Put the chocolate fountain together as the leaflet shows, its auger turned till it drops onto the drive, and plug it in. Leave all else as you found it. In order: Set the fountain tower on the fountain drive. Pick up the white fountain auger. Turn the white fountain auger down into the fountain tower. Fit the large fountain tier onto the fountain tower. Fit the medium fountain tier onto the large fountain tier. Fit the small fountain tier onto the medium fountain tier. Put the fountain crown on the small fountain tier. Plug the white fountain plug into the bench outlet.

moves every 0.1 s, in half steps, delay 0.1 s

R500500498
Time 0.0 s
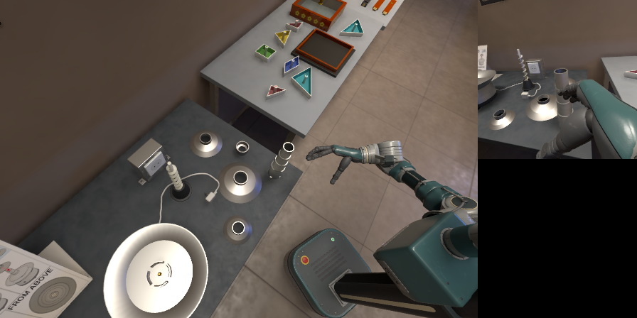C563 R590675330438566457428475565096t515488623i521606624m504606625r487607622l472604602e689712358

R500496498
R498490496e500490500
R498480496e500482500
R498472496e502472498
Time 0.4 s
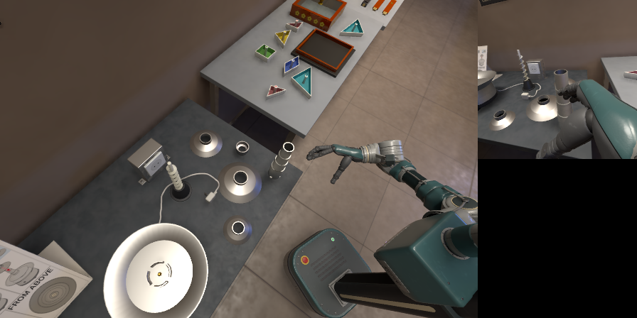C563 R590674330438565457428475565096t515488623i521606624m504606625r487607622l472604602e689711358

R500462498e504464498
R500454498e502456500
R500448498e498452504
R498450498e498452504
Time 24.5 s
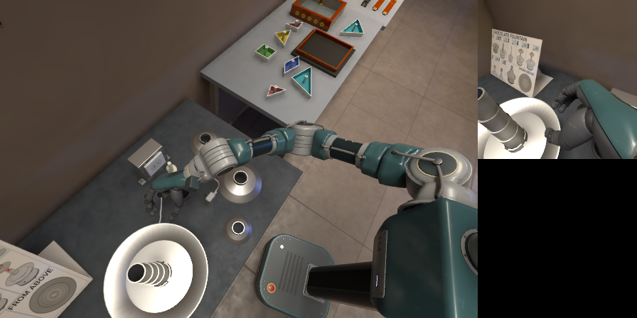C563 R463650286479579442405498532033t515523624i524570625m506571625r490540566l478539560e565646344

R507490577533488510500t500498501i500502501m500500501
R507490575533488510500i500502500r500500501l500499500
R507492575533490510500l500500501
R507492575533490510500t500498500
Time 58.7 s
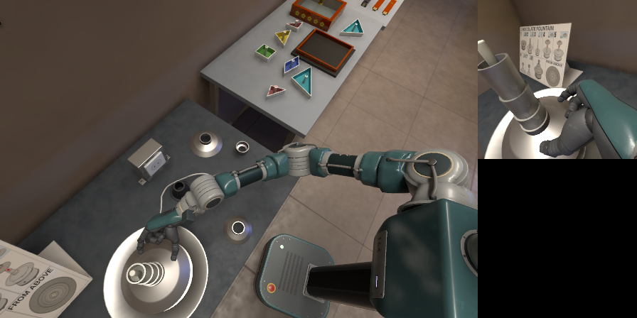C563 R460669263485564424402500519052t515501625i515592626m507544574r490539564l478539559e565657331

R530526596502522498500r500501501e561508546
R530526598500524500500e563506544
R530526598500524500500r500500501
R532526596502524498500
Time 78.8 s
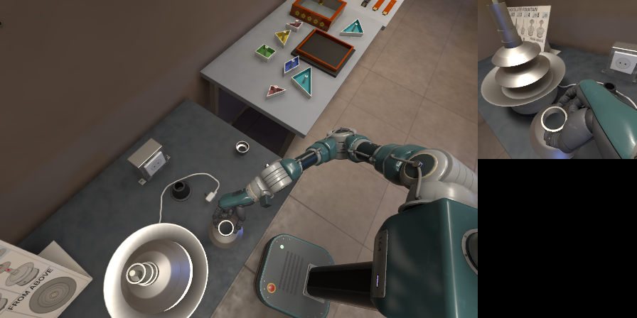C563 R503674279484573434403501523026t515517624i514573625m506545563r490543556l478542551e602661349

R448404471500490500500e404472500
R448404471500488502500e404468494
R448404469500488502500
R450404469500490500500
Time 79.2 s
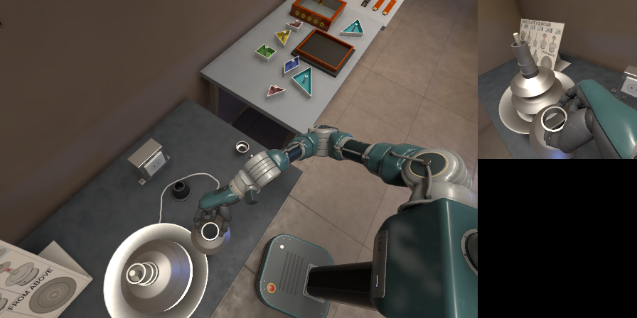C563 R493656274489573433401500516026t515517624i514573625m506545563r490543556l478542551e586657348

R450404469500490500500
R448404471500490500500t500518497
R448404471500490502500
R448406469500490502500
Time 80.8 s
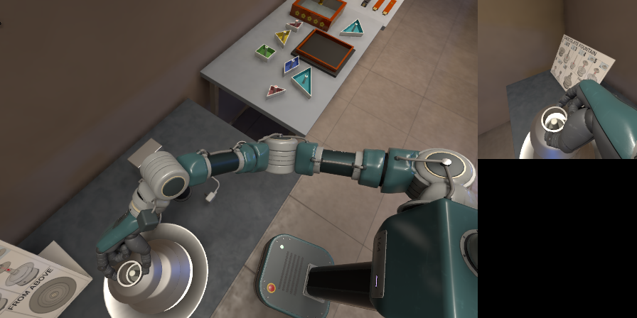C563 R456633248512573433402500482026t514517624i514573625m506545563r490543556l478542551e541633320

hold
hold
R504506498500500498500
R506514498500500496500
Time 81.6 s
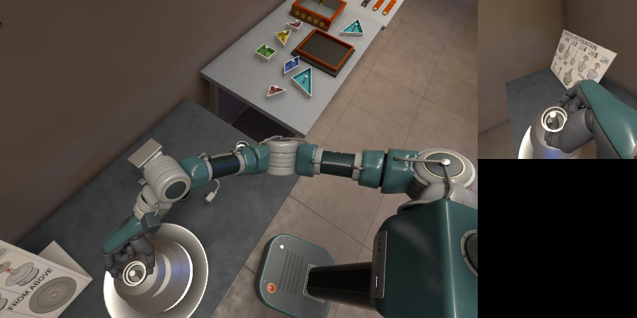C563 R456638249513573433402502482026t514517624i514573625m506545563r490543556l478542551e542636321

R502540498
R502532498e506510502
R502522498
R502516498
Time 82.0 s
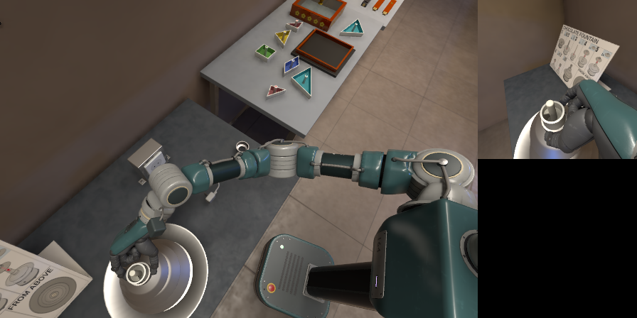C563 R456646249514573433402502482026t514517624i514573625m506545563r490543556l478542551e544640321

R502510498
hold
hold
Rt502514498i502487498
R500502500t501505500i501496500
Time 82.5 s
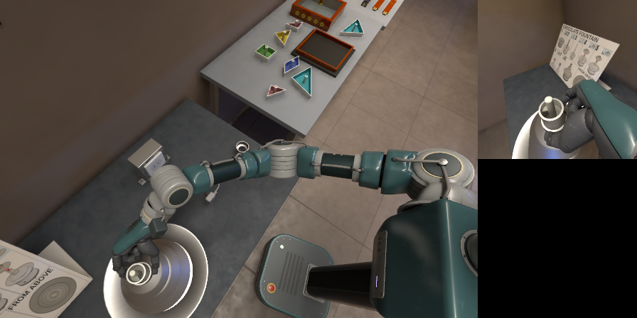C563 R457647249513573433402501482026t514517624i515573625m506545563r490543556l478542551e544641321

R500502502t500499500i500501500
R502502502t499499500i499501500
R502502502t499498500i499502500
Rt499498500i500502500
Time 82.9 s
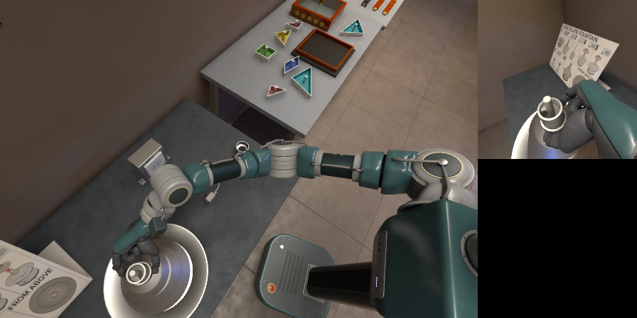C563 R456648249513573433402502482029t515515624i515575625m506545563r490543556l478542551e544641321

Rt499495500i500506500m500500502r500499501l500499501
Rt500490500i500511500m500499506r500497503
Rt500486500i500516500m500498507r500498506l501498505
Rt501488500i501513500m500499507r500499504l500499504
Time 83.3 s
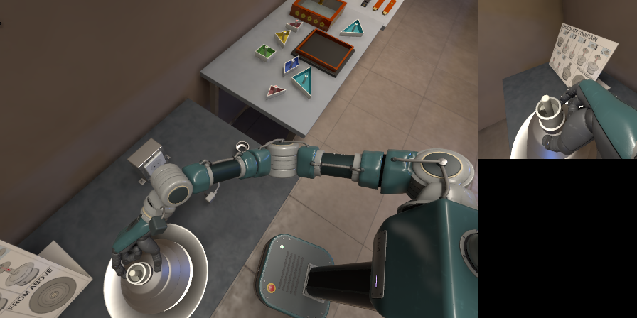C563 R456648250513573433402502482044t514506625i514586626m506543568r490540559l478541552e545641321

Rm500500505r500500503l501499506
Rm500501504r500500502
R500496504i500501500r500500502l501499504
R497486524r500500502l500500502
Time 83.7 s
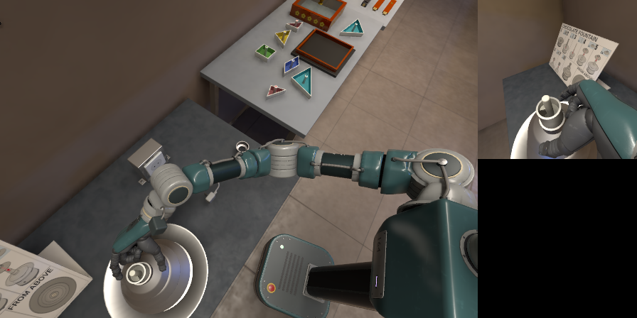C563 R456648250513573433402502482055t515499624i515594626m506544573r490540562l479539558e545641321

R495480548r500500502
R502482568500504500500r500500502
R515492583500510500500r500500502
R537514586500518500500
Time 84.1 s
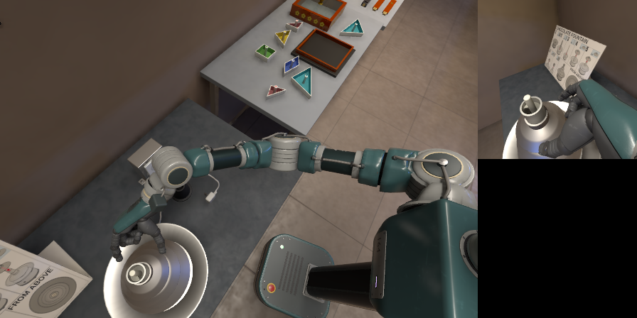C563 R456645264511573433401502485055t515499624i515594626m506544574r490540565l479539559e548640328

R555534588502524500500
R563544584502526498500
R561542584502526498500
R561544582502524500500
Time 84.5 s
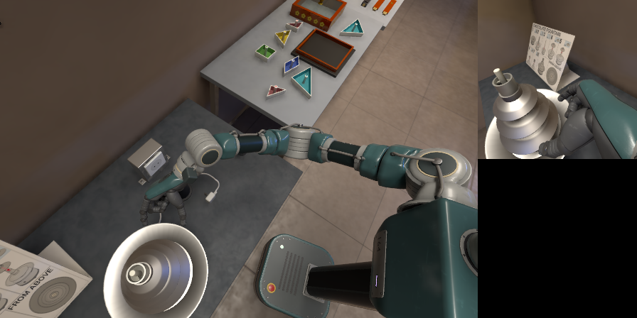C563 R466652281500574432400502502055t515499624i515594626m506544574r490540566l479539559e561647339

R561544582502524500500
R561544584502524500500e597514548
R561542584502526500500
R561544584502526498500
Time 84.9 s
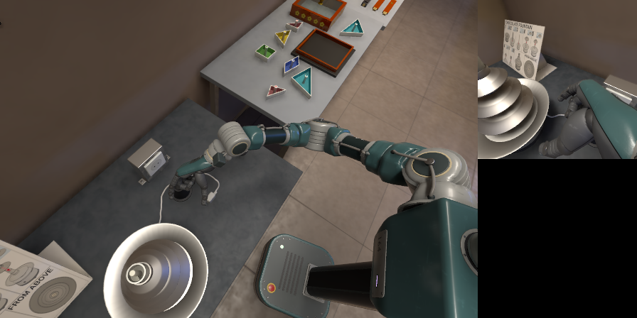C563 R478661299487574435402501520055t515499624i515594626m506544574r490540566l479539559e581652350

R561544582500526498500
R561544582500524500500
R561542582502524500500
R561542582502526500500
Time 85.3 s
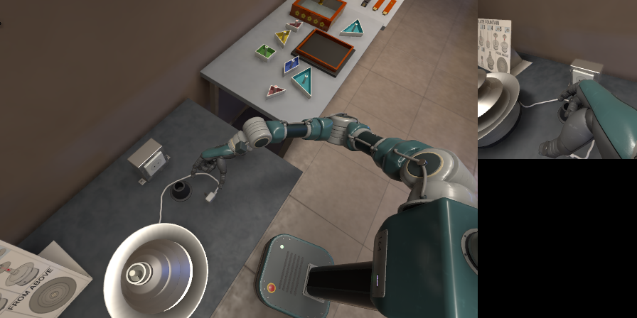C563 R491671318475575438408502539055t515499624i515594626m506544574r490540566l479539559e602652357

R561544582502526500500
R561544582502526500500
R561542582502526498500
R561542582502526498500
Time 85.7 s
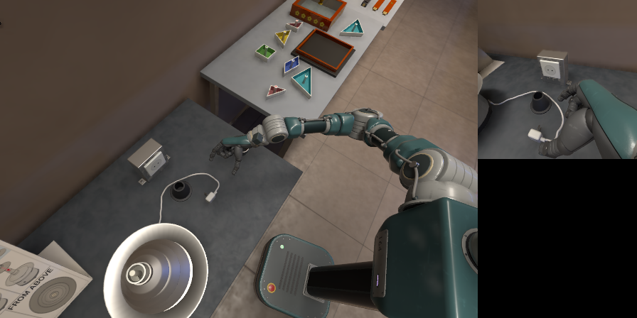C563 R503680337464575445417501556055t515499624i515594626m506544574r490540566l479539559e622648361

R559544582502526500500
R559544582502526500500
R561544582502526500500
R561542582502526500500
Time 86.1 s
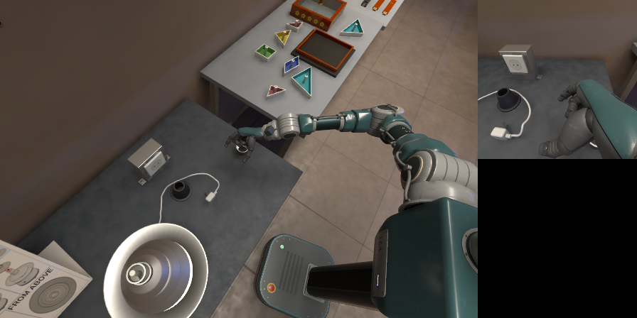C563 R516689355454576453429501571055t515499624i515594626m506544574r490540566l479539559e636643361

R559542580502526500500
R555540578502524498500
R550536569502522498500e529498488
R539526550502516500500e521500491
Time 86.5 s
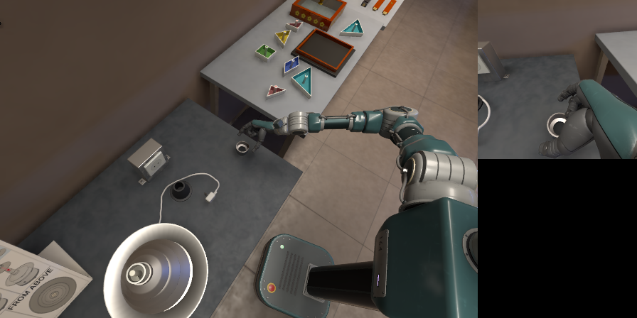C563 R529699375447576464445501583055t515499624i515594626m506544574r490540566l479539559e647641358

R526518532502512500500e512502493
R511508513e504502496
Re500502498
R500498498
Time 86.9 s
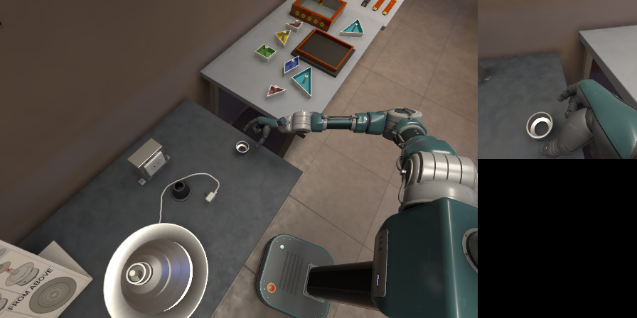C563 R532702380445577467449500586055t515499624i515594626m506544574r490540566l479539559e649641356

hold
hold
R487516487
R473532478
R468542474
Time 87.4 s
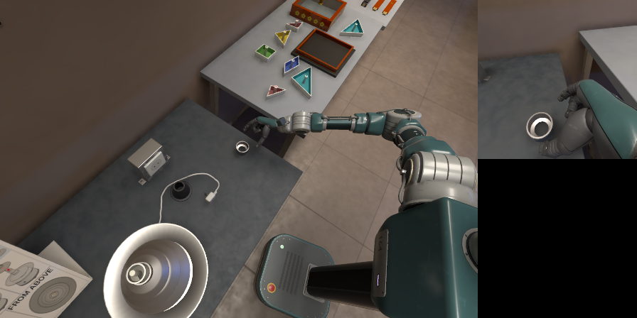C563 R530704378445577467449500586055t515499624i515594626m506544574r490540566l479539559e647646354

R471544478
R481540485
R489530489
R496516494
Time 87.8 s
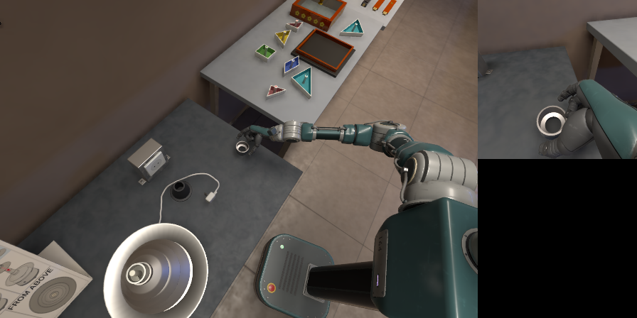C563 R525712375445577467449500586055t515499624i515594626m506544574r490540566l479539559e642653351

hold
R500498498
hold
Rt500502500i500498500
Rt500505500i500496500
Ri500496500
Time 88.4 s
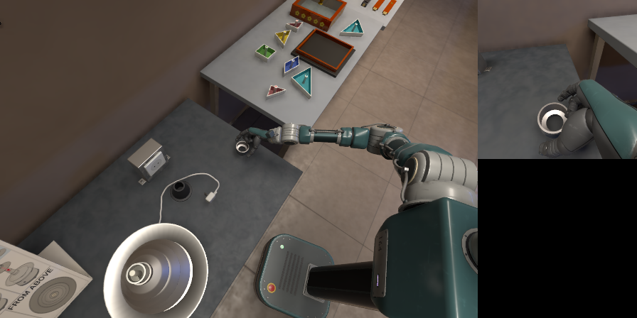C563 R524715374445577467449500586052t515501625i515592626m506544574r490540566l479539559e641655350

Rt500504500i500496500
Rt500504500i500496500
Rt500504500i500496500
Rt500504500i500496500
Rt500504500i500496500
Rt500504500i500496500
Rt500504500i500496500
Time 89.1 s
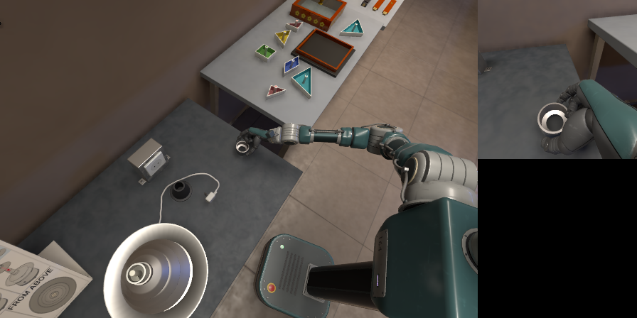C563 R524715374445577467449500586041t515508624i515584626m506544574r490540566l479539559e641655350

Rt500504500i500495500
Rt500504500i500495500
Ri499500500
Rt500505500i500495500
Rt501511499i501488499m500500497r500500497l500500498
Rt501516498i502482497l501500497
R502496498t501516498m500500497r500500497
R500482498t501518498i502481497m500500497r500500497l501501498
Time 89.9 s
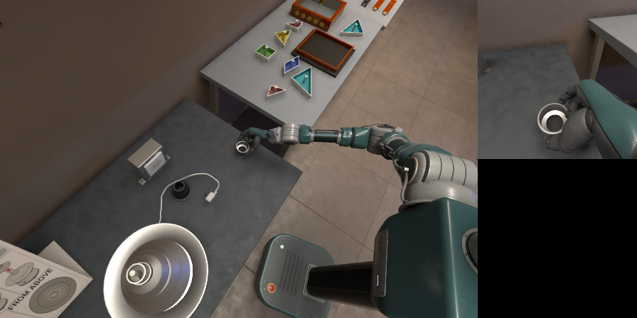C563 R524715374445577467449500586034t515513624i515580626m506544572r490540564l479540558e641655350

R500466498t501519497m500500497r500500497l500500498
R500454496m500500497l500500498
R502448496m500500497r500500497l500500498
R500456498
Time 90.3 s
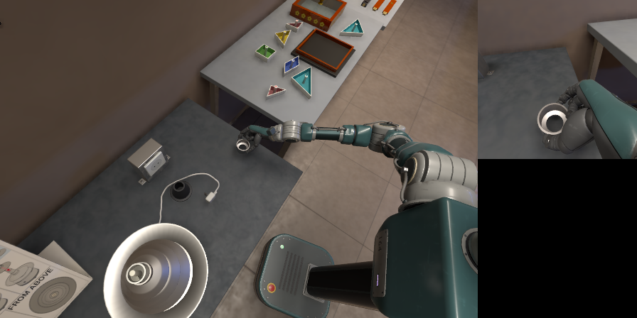C563 R524709374445577468449500586034t515513624i515579625m506544568r490540561l479540555e643653351

R500468498m500500497r500501497l500501498
R500484496
Rm500500497l500501498
R502498498
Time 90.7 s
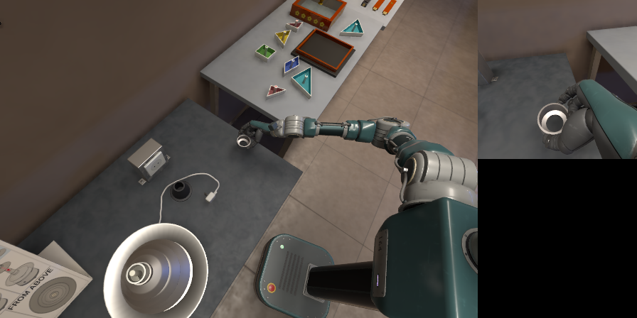C563 R524702374445577468449500586034t515513624i515579625m506544565r490541558l479541553e644650353

Rm500501498r499501499
R500494496500498500500
R491484483500496500500
R480470465500492500500r500502499l500501499
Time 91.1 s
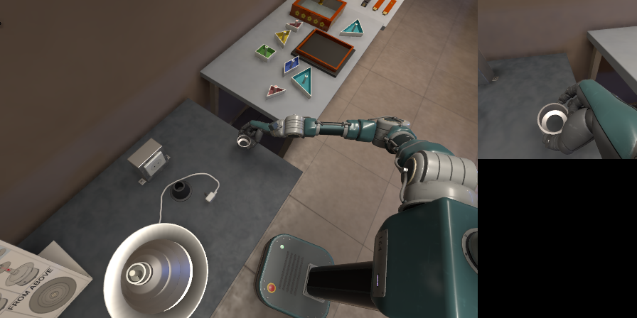C563 R524701374445577467448500586034t515513624i515579625m506545563r490541557l478541552e644650353

R471454444500486500500
R464442430500484500500e479486521
R459436423500482500500
R457434421500480500500
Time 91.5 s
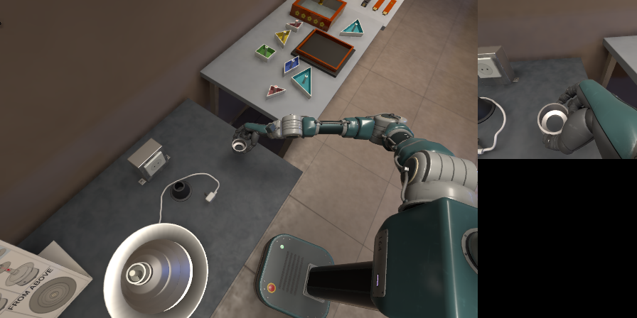C563 R516690360449577461439500579034t515513624i515579625m506545563r490543556l478542551e639648357

R457434421500480500500
R457434421500482500500
R457434421500482500500
R457432421500480500500
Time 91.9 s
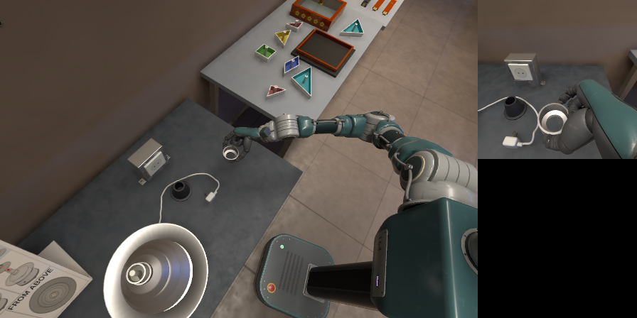C563 R507676343455577455429500570034t515513624i515579625m506545563r490543556l478542551e629650359

R457434421500480500500
R457434421500482502500
R457434419500482502500
R459434421500480500500
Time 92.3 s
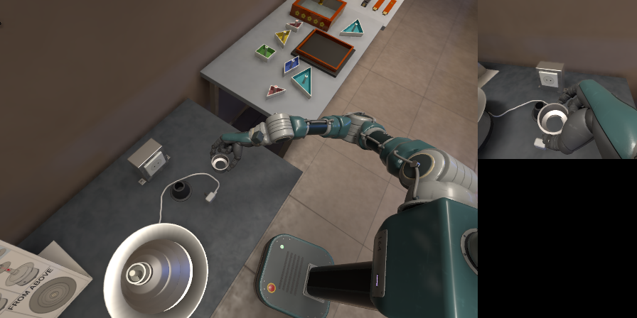C563 R498662326462577449420500560034t515513624i515579625m506545563r490543556l478542551e613653358

R457434421500480500500
R457434421500482500500
R457434419498482500500
R457434421500480500500
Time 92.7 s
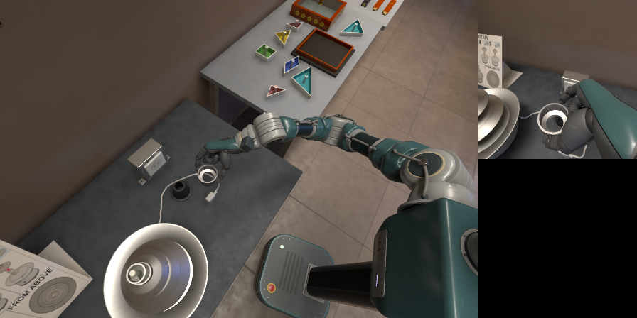C563 R489648309470577444412500548034t515513624i515579625m506545563r490543556l478542551e592652355

R457434421500480500500t502518498i501482497e405474478
R457434421500482500500
R457434419500482502500
R457434419500482502500
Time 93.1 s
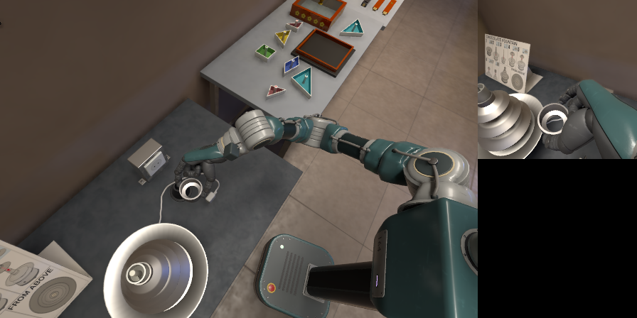C563 R481636295477577441407500536034t515513624i515579625m506545563r490543556l478542551e577648351

R459434421500482500500
R459434421500482500500
R457434421500482500500
R457434419500482500500
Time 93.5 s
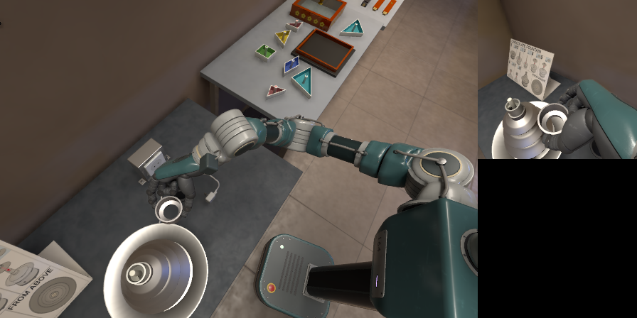C563 R471621276487577438402500522034t515513624i515579625m506545563r490543556l478542551e554637339

R457438417500480502500e433440450
R455450415500480502500e444434459
R457488415500480500500e457452457
R459526417500482500500
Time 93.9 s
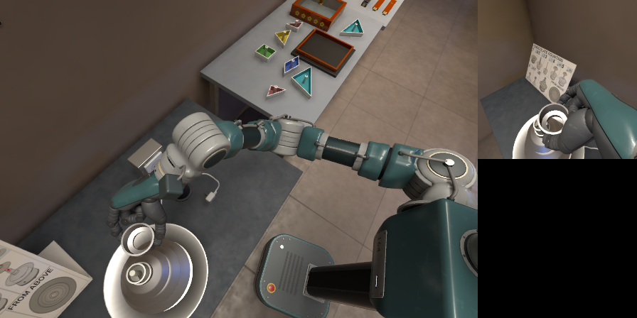C563 R463611261495578437400500508034t515513624i515579625m506545563r490543556l478542551e543627331

R470556436498486502500
R483566457498492502500
R493560482500496500500
R500542494
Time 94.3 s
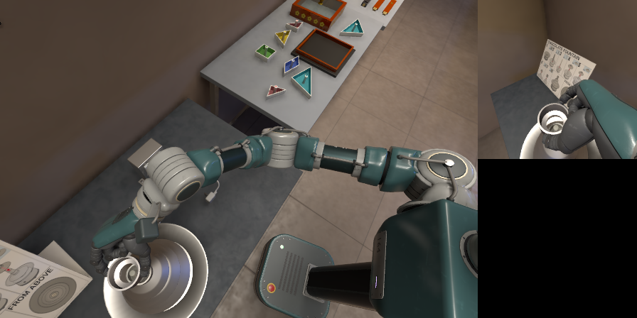C563 R457623248501577437400501499034t515513624i515579625m506545563r490543556l478542551e539628323

R502524498
R502508498
hold
hold
R502508500
